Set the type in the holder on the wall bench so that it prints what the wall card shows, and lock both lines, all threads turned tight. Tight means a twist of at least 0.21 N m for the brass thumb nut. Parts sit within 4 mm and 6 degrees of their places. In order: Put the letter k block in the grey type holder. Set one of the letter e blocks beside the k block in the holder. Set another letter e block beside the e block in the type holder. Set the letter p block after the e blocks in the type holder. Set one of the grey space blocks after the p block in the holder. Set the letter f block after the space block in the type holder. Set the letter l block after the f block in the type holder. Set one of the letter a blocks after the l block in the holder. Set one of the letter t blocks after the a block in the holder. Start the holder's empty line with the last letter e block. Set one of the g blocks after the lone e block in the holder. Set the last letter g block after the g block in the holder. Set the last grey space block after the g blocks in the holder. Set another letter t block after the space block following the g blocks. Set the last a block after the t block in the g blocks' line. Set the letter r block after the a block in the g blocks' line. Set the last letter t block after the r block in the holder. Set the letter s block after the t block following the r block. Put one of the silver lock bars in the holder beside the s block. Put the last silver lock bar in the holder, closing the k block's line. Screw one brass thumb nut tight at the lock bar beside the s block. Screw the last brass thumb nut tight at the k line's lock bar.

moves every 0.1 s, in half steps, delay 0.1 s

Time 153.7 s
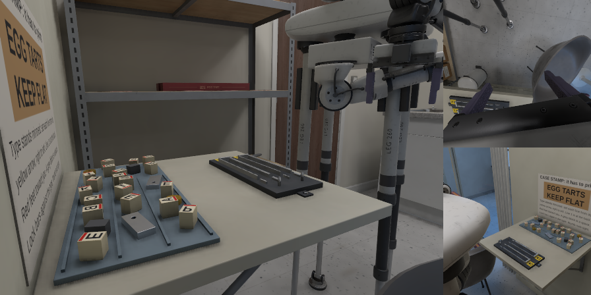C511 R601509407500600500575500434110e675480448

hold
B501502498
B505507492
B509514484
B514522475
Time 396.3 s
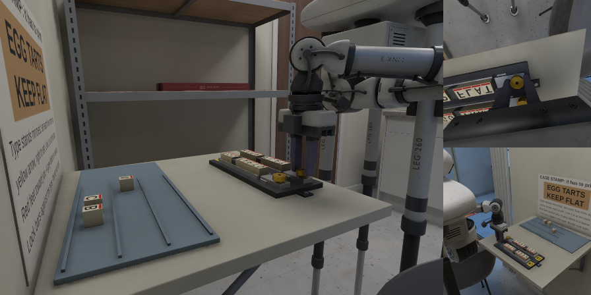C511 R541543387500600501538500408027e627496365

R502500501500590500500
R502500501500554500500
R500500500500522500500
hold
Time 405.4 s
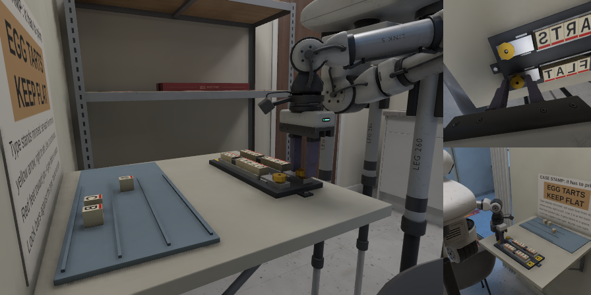C511 R541544387500600501450500587035e629474371

R500500500500376500500e500502500
R500500500500374500500e499498502
R500500500500374500500e498502499
R500500500500374500500e497492503
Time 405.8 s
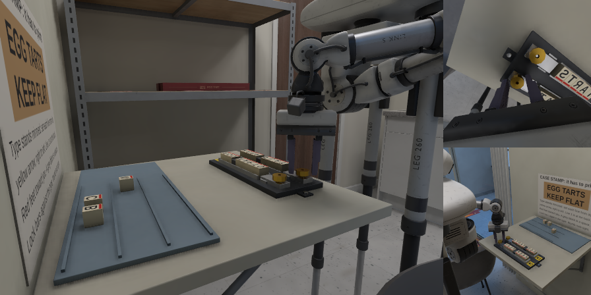C511 R541543387500600501401500516035e629474371

R500500500500376500500e498504499
R500500500501378498486e498498499
R500500500501394498500
R500500500500418500500
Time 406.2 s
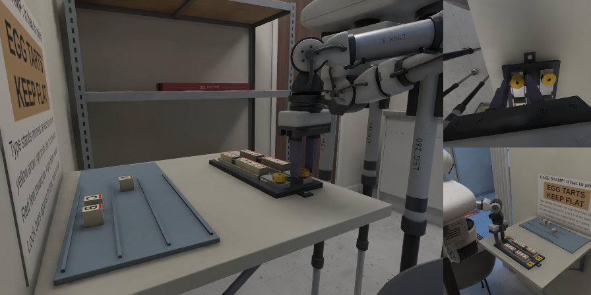C511 R541544387500600501424501435035e629474371

R502500501500454500500
R500500500500490500500
R500500500500528500500
R500500500500558500492
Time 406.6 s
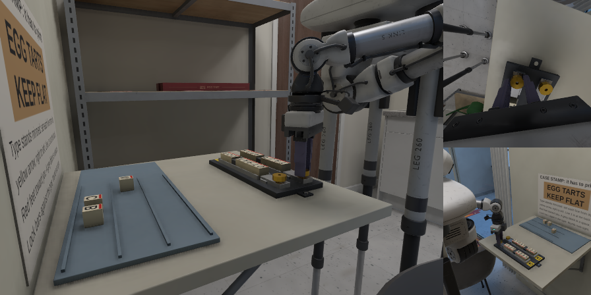C511 R541544387500600500443500418027e628470373

R500500500500590500500
R500500500500612500500e501548484
R500500500500622500500
R500500500500624500500
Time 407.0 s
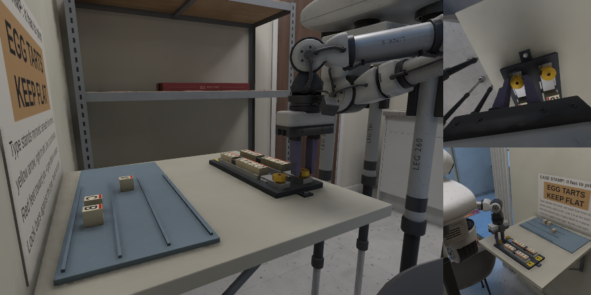C511 R541544387500600500404501471027e629476370

R500500500500626500500
R502500501500626500500
R502500501500626500500
R502500501502626501500
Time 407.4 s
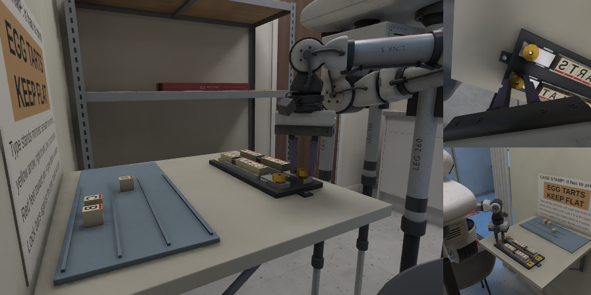C511 R541544387500600500417500556027e628485368

R502500501502626501500e499546491
R502500501500624500500
R500500500500624500500
R500500500500626500500
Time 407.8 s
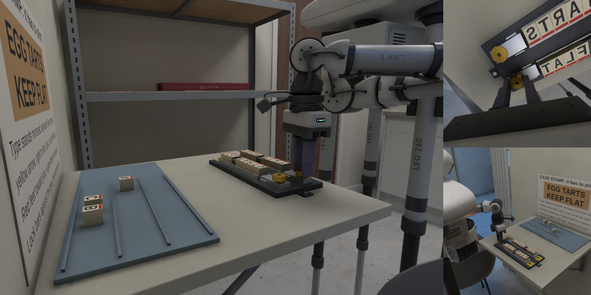C511 R541544387500600500490500600027e628493366

R500500500500626500500e501508498
R502500501500626500500e504496501
R502500501500626500500
R502500501500626500500e500504500
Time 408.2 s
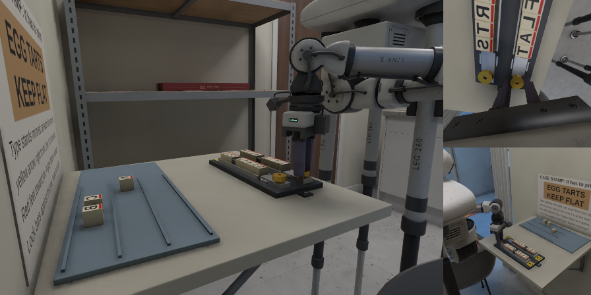C511 R541544387500600500571500570027e627496365

R500500500500626500500e502492501
R500500500500626500500
R500500500500626500500e498502499
R502500501500626500500e501490502
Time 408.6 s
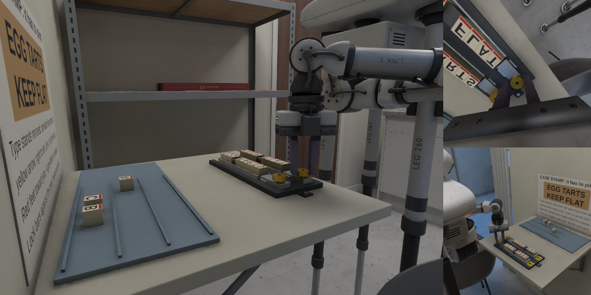C511 R541544387500600500599500489027e627497365

R502500501500624500500
R502500501500624500500
R500500500500626500500e502492501
R500500500500624500510
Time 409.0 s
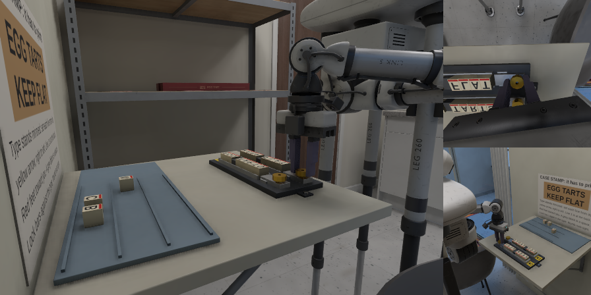C511 R541544387500600500554500416027e627499365

R502500501500606500508
R502500501500582500500
R502500501500548500500
R500500500
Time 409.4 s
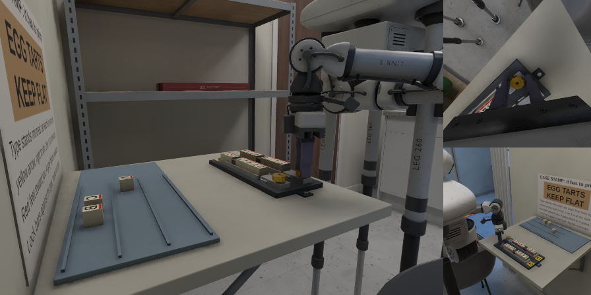C511 R541544387500600500489500401036e627499365

hold
hold
hold
hold
R500500500500472500500e501484502
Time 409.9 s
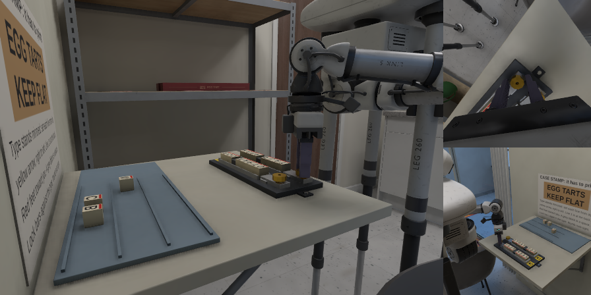C511 R541544387500600500486500401035e627500365

R500500500500440500500
R500500500500408500500
R500500500500388500500
R500500500500378500500
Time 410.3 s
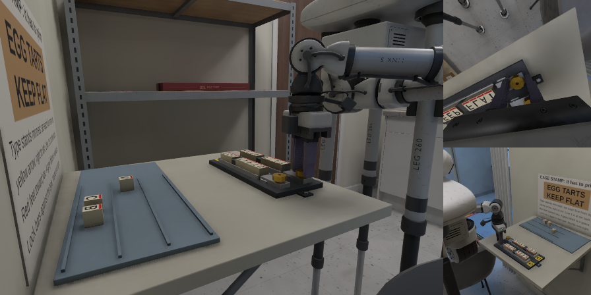C511 R541544387500600500532500405035e627496365

R500500500500376500500
R500500500500376500500
R500500500500378500500
R500500500500378500500
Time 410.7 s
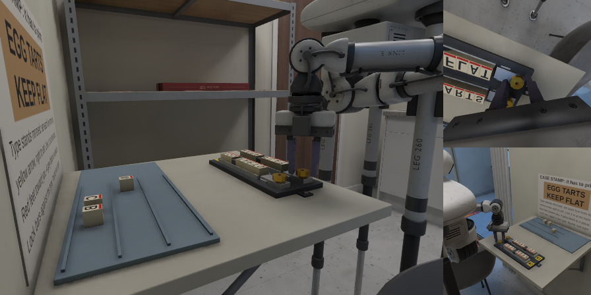C511 R541544387501600500593499464035e628489367

R500498500500376500500
R500498500500376500500
R500500500500376500500
R500500500499378502500
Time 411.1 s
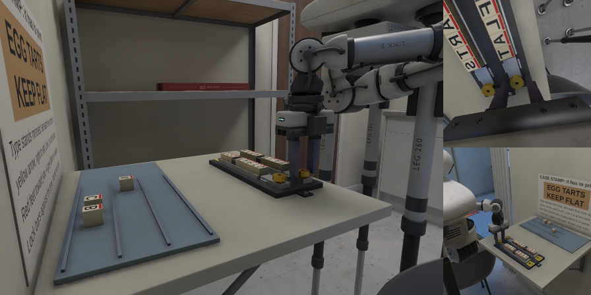C511 R541544387501600500588499548035e628480369

R500500500499378502500
R500500500500376500500e499488504
R500500500500376500500
R500500500500376500500e501512496
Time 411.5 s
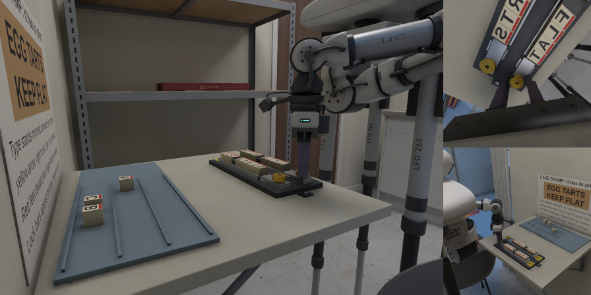C511 R541544387501600500519499598035e629474371

R500500500500376500500
R498500499500378500500e501510496
R500500500500380500483e500502500
R500500500500396500500
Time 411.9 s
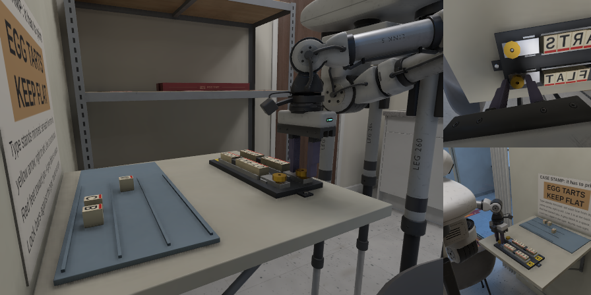C511 R541544387500600501437500578035e629474371

R500500500500418500500e499494502
R500500500500456500500e500516494
R500500500500490500500e501530490
R500500500500524500500e501530490
